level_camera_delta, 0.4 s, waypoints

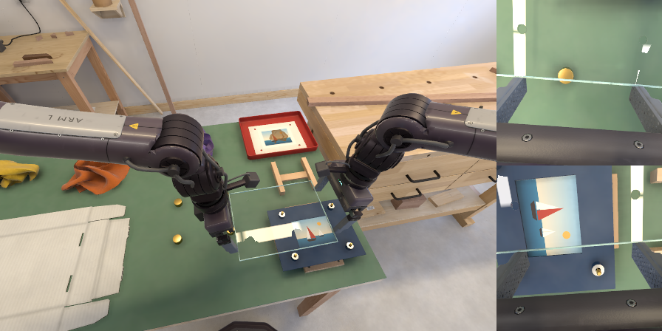R 202 522 297, -21 98 -3, -19 -1 98, 110. L -46 523 250, 20 98 3, 19 0 -98, 110. Base. Head 2 50. Camera 602, 0 77 64, 100 0 0

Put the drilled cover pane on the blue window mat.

R578508483499501501500 L587506486501500498500 B500500500
